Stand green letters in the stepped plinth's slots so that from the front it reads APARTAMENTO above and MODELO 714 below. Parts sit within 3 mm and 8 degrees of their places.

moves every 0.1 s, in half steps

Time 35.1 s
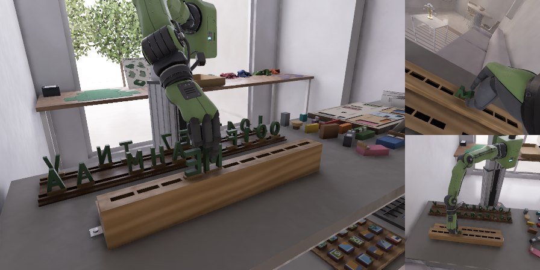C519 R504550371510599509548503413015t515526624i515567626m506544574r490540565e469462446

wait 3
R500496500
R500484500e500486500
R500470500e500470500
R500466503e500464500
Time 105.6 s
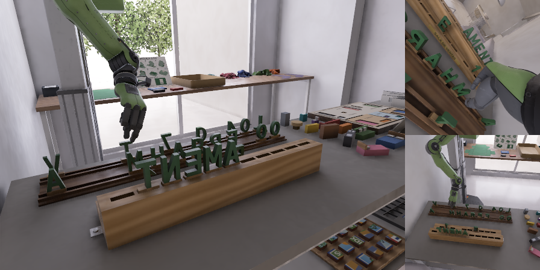C519 R452556414475594475558494419015t515526625i515568625m506544574r490540566e411449430

R465504568493514512500
R468512561498514513500
R479526539502512511500
R491536519505508506500
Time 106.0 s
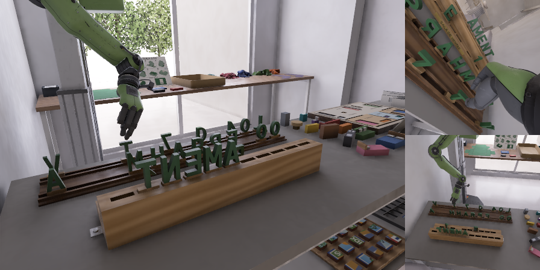C519 R446559425465591476551497414015t515526625i515568625m506544574r490540566e404460436

R496536505505504504500
R500530500503502502500
R500516500502502501500
R500504500
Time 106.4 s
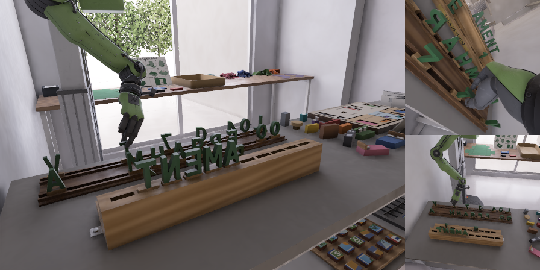C519 R446564425463591479549500413015t515526625i515568625m506544574r490540566e402466440

hold
hold
Rt500506500i500496500
hold
Rt500506500i500495500
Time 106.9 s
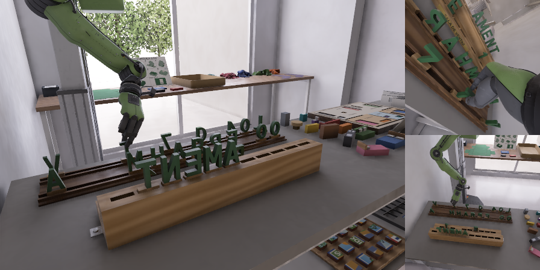C519 R446564425463591479549500413008t515531625i515564625m506544574r490540566e402466440

Rt500505500i500495500
Rt500505500i500495500
Rt500505500i500495500
Rt500505500i501495500
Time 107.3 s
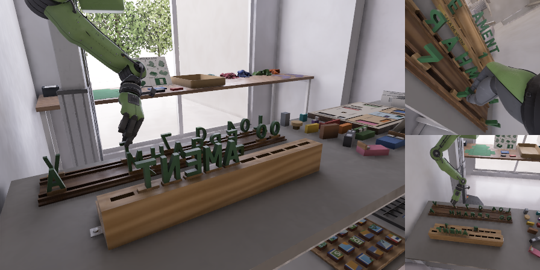C519 R446564425463591479549500413002t515535625i515560626m506544574r490540566e402466440

Rt500503499i500498499m500500499
R499492502r500500499
R498478503497500498500m500500498r500500498
R504464501494498498500
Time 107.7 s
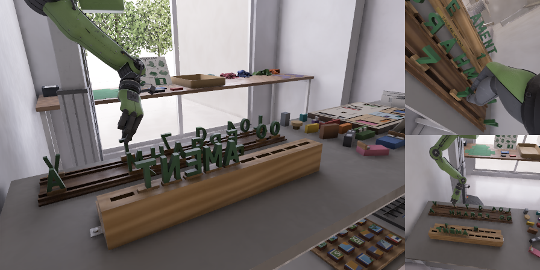C519 R446561426464591477549498413001t515536625i516560625m506544573r490540564e402465439

R516456495490496500500
R534452488486492502500
R555448479482490504500
R571450470478490506500
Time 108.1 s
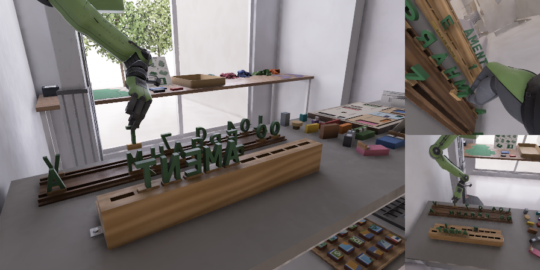C519 R455550422465587465555489417001t515536625i516560625m506544572r490540564e408460435

R580452465478494506500
R583458461481496506500
R585464458484500505500
R589470453488504503500
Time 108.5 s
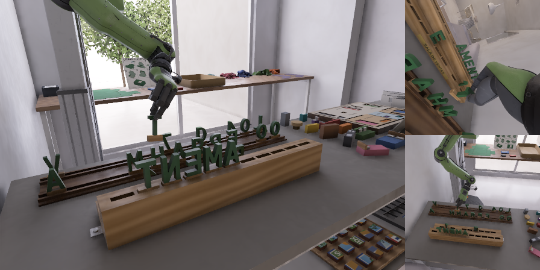C519 R473542413462579453557480420001t515536625i516560625m506544572r490540564e419463436

R588478451492508501500
R588482451497508500500
R587482452502510501500
R584482453504510501500
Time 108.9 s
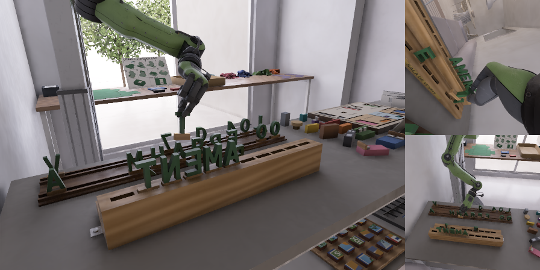C519 R493538402457578455551480416001t515536625i516560625m506544572r490540564e432469441

R580482455507508500500
R575482458510506500500
R570480462511506498500
R564478463512504497500
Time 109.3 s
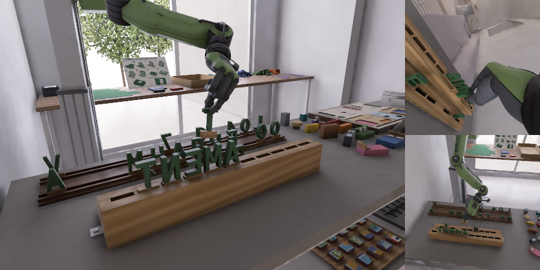C519 R509534393454581464545487412001t515536625i516560625m506544572r490540564e449471448

R562474466514502495500
R558472468516498495500
R556470471515496493500
R553468475516494492500
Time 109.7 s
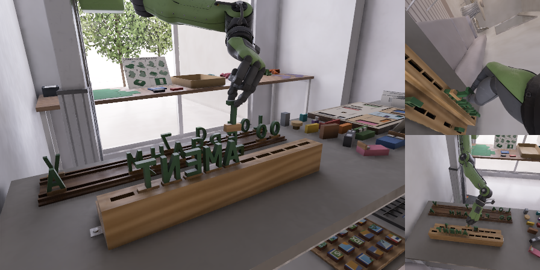C519 R521528387458587474546496411001t515536625i516560625m506544572r490540564e465465453

R549464477515492489500
R536472484513494489500
R518486493
hold
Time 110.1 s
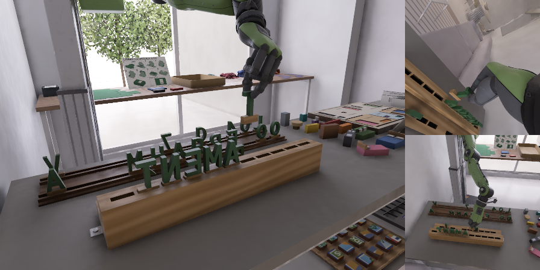C519 R528523385463591480549500413001t515536625i516560625m506544572r490540564e475457456

hold
hold
R500504500
R499516502e498516499
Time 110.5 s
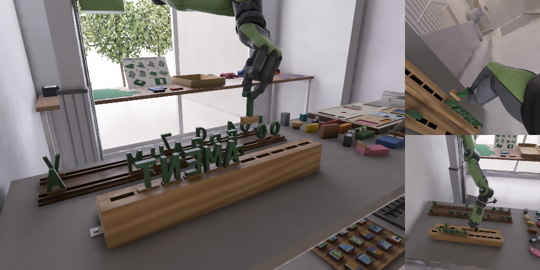C519 R528524384463591479549500413001t515536625i516560625m506544572r490540564e475457456

R500532500e500530500
R500546500e499542502
R502556501e499550502
R502554501e499548502
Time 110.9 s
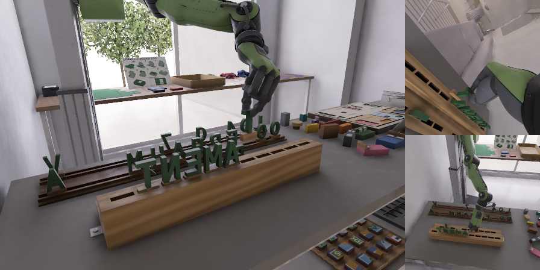C519 R527535385464591479549500413001t515536625i516560625m506544572r490540564e475466456

R500548500e500546500
R501544498e500544500
R501538498e500542500
R503526500t501502499m500500499r500500499e500534497
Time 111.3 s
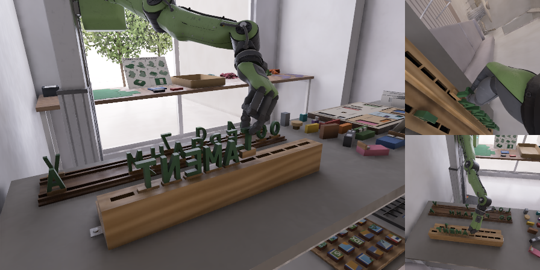C519 R527544385463591479549500413001t515536625i516560625m506544572r490540564e475476456

Re498516499
hold
hold
hold
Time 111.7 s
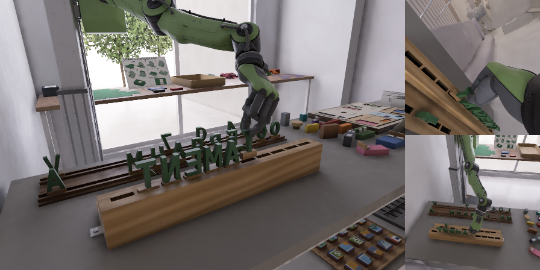C519 R528544385463591479549500413001t515536624i516560625m506544572r490540563e475478456

hold
hold
hold
hold
R499502502497496500500
